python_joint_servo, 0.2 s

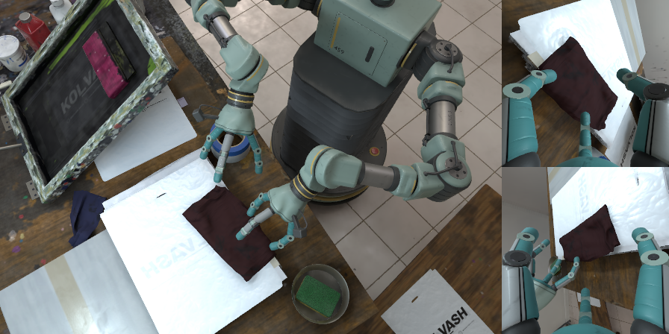R joints 116 24 -98 93 -122 69 36, 648 -16 182, 68 30 -67, -61 -27 -75, 142, tips 0 -82 147, 71 41 147, -71 41 147. L joints 97 32 -81 87 -137 77 20, 710 128 123, 71 -22 -67, 64 -19 74, 99, tips 0 60 147, 49 -28 147, -48 -28 147. Torso joints 197. Camera 901 269 1029, -31 -26 -91, -64 77 0
right.servo_j([2.029, 0.411, -1.710, 1.626, -2.138, 1.206, 0.621])
right.gripper.move(0.142)
right.move_thumb(0.000, -0.082, 0.147)
right.move_index(0.071, 0.041, 0.147)
right.move_middle(-0.071, 0.041, 0.147)
left.servo_j([1.701, 0.563, -1.415, 1.518, -2.387, 1.352, 0.356])
left.gripper.move(0.099)
left.move_thumb(0.000, 0.060, 0.147)
left.move_index(0.049, -0.028, 0.147)
left.move_middle(-0.048, -0.028, 0.147)
torso.move(0.197)

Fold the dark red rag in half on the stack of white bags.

right.move_thumb(0.000, -0.083, 0.147)
right.move_index(0.071, 0.041, 0.146)
right.move_middle(-0.071, 0.041, 0.146)
left.servo_j([1.672, 0.547, -1.421, 1.516, -2.418, 1.333, 0.386])
left.gripper.move(0.100)
left.move_thumb(0.000, 0.058, 0.146)
left.move_index(0.050, -0.029, 0.147)
left.move_middle(-0.050, -0.029, 0.147)
